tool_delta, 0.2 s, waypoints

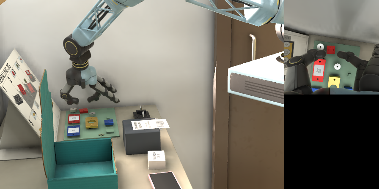R -245 592 1732, -5 92 39, 98 -3 21, 31, tips 0 -28 158, 30 125 157, 0 26 160, -30 125 157. Camera 642, -1 31 95, 100 3 0

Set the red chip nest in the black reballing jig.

R501499514501500499499t500500500i500500500m500501500r500500500
